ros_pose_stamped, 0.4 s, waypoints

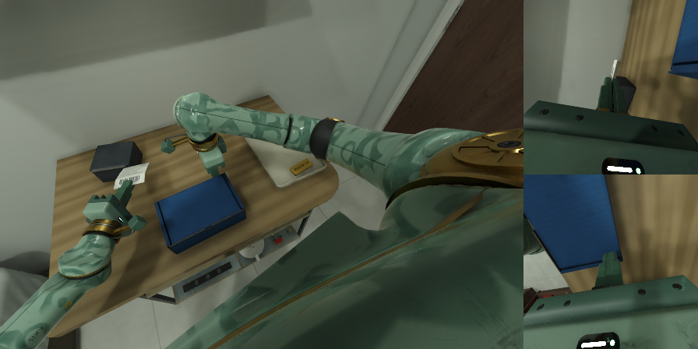R 476 -145 916, 0 0 -100, 99 -14 0, 0. L 560 66 933, 83 -54 -16, -15 6 -99, 0. Base. Camera 111 -43 1403, 46 -35 -82, -60 -80 0
right_pose: {position: {x: 0.4765, y: -0.1448, z: 0.9155}, orientation: {x: 0.754, y: 0.657, z: 0.001, w: 0.001}}
right_gripper: {position: 0.0000}
left_pose: {position: {x: 0.5602, y: 0.0655, z: 0.9333}, orientation: {x: -0.375, y: 0.663, z: -0.576, w: 0.298}}
left_gripper: {position: 0.0002}
base: {forward: 0.0000, left: 0.0000, turn_left: 0.000}

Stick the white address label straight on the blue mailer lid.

right_pose: {position: {x: 0.4765, y: -0.1449, z: 0.9157}, orientation: {x: 0.754, y: 0.657, z: 0.001, w: 0.001}}
left_pose: {position: {x: 0.4365, y: -0.0271, z: 0.9321}, orientation: {x: -0.423, y: 0.632, z: -0.555, w: 0.335}}
left_gripper: {position: 0.0000}
